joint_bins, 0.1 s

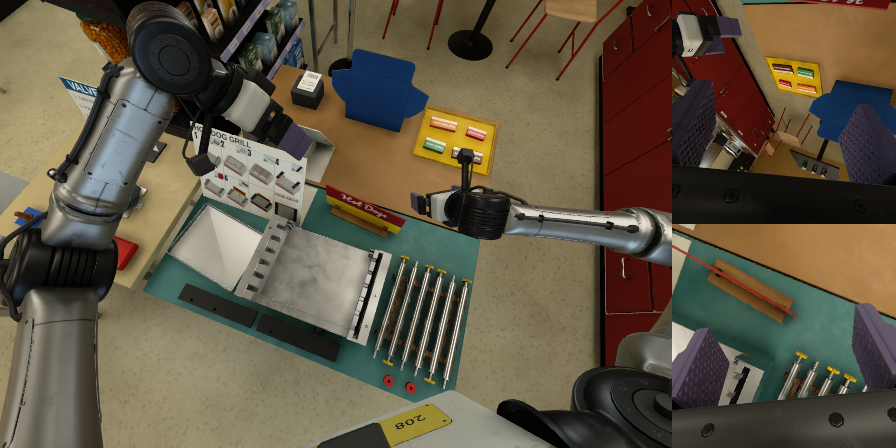R joints 40 74 -68 135 24 -68 -102, 417 -331 380, 62 -6 -79, -10 -99 0, 94. L joints 73 17 -53 95 92 -94 14, 511 -17 602, -12 -52 -84, 83 41 -38, 94. Torso joints 619. Base. Head -17 69. Camera 213 -17 942, 35 -11 -93, -29 -96 0

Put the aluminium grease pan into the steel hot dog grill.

128 128 128 128 128 128 128 255 122 137 126 138 117 134 116 146 128 128 128 128 128 128
